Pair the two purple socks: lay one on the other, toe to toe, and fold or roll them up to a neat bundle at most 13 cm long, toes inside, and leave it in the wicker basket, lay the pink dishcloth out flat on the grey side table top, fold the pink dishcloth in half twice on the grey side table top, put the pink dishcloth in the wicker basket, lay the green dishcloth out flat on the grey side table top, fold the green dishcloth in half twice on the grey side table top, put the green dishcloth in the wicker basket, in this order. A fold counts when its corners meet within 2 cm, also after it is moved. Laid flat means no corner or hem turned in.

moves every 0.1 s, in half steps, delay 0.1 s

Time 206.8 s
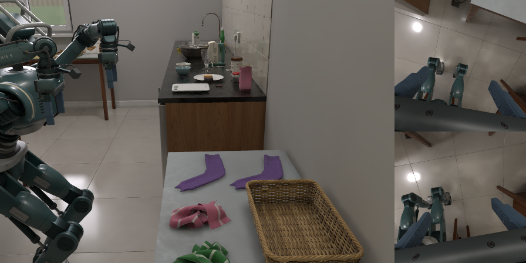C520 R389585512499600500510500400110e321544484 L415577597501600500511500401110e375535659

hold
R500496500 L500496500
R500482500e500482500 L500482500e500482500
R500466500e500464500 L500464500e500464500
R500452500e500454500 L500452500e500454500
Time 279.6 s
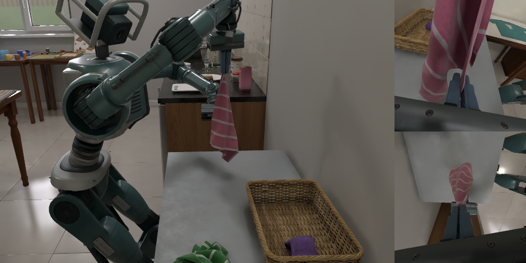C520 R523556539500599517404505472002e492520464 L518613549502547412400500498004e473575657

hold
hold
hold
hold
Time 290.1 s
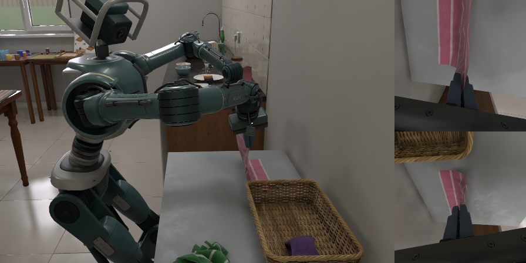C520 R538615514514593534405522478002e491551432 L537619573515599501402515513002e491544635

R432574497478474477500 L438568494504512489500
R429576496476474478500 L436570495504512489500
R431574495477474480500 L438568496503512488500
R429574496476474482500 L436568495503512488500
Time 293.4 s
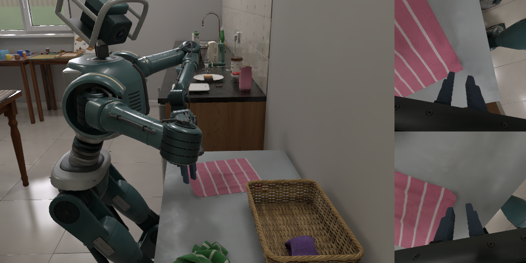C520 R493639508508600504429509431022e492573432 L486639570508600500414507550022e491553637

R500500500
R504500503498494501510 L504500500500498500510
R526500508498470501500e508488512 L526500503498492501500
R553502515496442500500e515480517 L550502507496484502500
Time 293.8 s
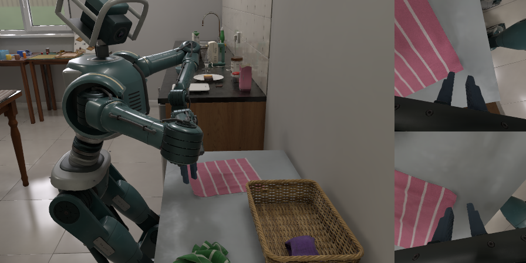C520 R495639509507600504435508424032e493572432 L489639570508600500412507547022e491553638

R574502521496418500500e521480526 L572502513497478504500e489496514
R587500525493402499500 L586502515495472504500e490498511
R594500526495394498500 L592502512495470504500
R592500527496392500500 L590502513495470504500
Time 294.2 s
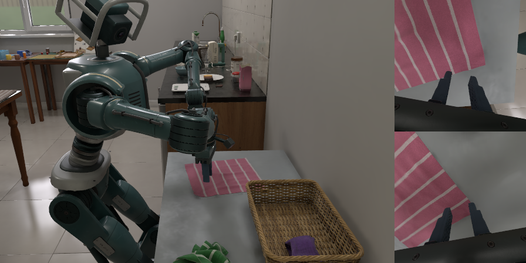C520 R513640514504600504496504400032e498568439 L506640573505600498405506530032e489553640

R594500526497392499500 L593502514495470504500
R594500526496392497500 L593500514497470504500
R593502525498392496500e525500553 L590500513498472505500e513508485
R592502526499394498500e523502558 L587502512498472505500e517510479
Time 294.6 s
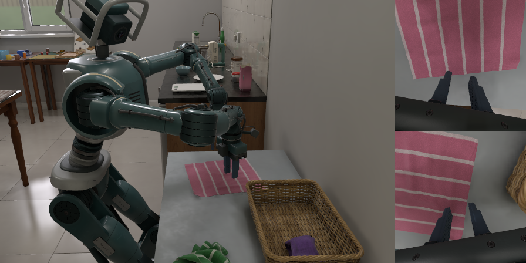C520 R533640519501600505568503427032e503568450 L525640576502600496400502508032e491555638

R591500524501396497500e523508562 L588502514497472504500e520512473
R587500525501400497500e520512566 L586502513497472504500e520516473
R581502522501406497500e517514569 L581500513497474504500e521518470
R571502520501416497500 L570502512498478505500e519514469
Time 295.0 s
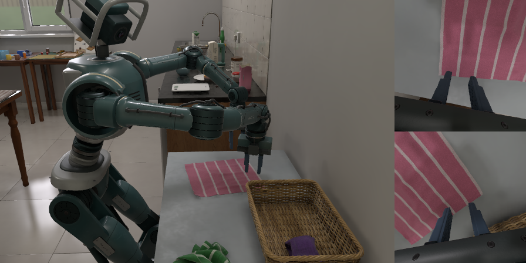C520 R552640525497600505600503492032e507570464 L543640579499600495401498487032e495558632

R552502513501438497500 L552500507499484503500
R525502506501468497500 L526500503500492500500
R507500501
hold
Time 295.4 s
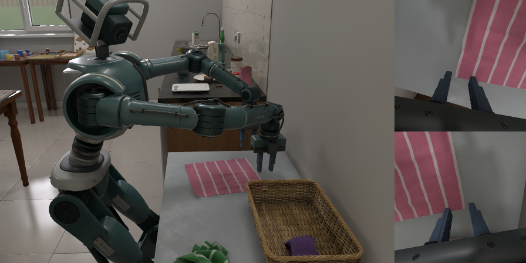C520 R559640527497600505598502521032e508572471 L550640580498600494402497480032e497560629

hold
R502522499 L500520500
R501544497 L499542498
R501560497 L499558498
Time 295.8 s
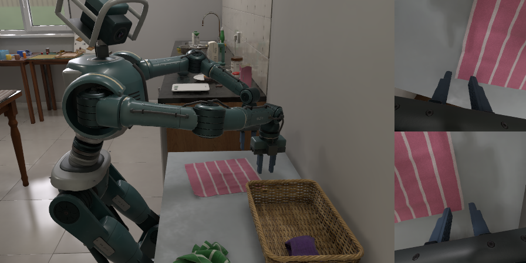C520 R559645526497600505598502520032e508575472 L550645580498600494402497480032e498562628

R501560497 L501558497
R499552498 L500550500
R502538499 L500536500
R500522500 L500520500
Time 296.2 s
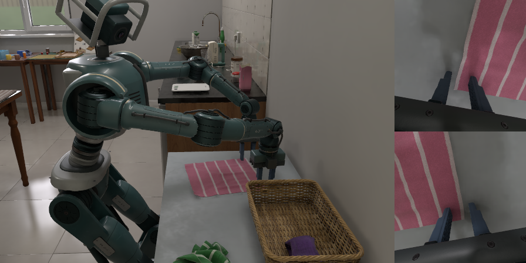C520 R559656526497600505598502520032e507581474 L550655580498600494402497480032e499569626

hold
hold
R495508498499500503490 L495508498499500503490
R490508498499500503480 L489508496499500503480e500496500
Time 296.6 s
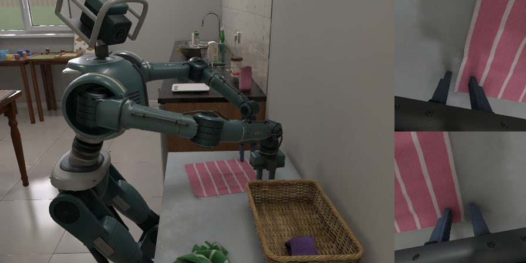C520 R558656526496600505598503521026e507581474 L550655580499600494402497480032e499569626

R488508497 L485508496
R489508496499500503491 L485506496500500504477
R492506497500500504494
R495506498 L496506500499500503500
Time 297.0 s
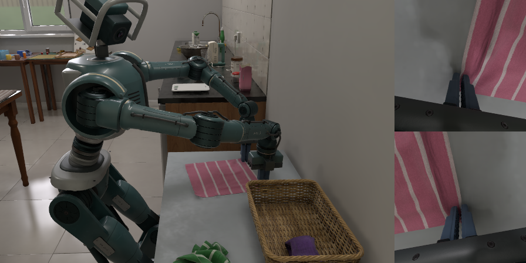C520 R556656526495600504598504521003e507581473 L548655579497600494402496480002e499568626

R495502498499500503500e503494501 L496502500499500503500
R495500498499500503500 L494500501500500504500
L496500502499500503500
R498498496 L498498501
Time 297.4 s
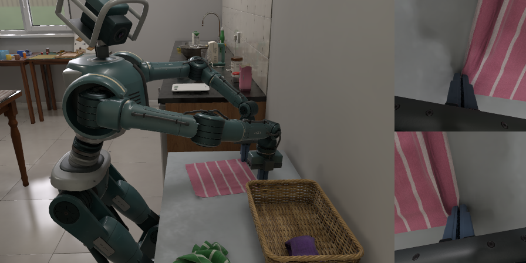C520 R556656526494600504598505521002e508580473 L547655579495600493402494480002e499568627

R494488496 L494486501
R489474496 L488474499
R488466497 L486466498
R488468497 L486468498
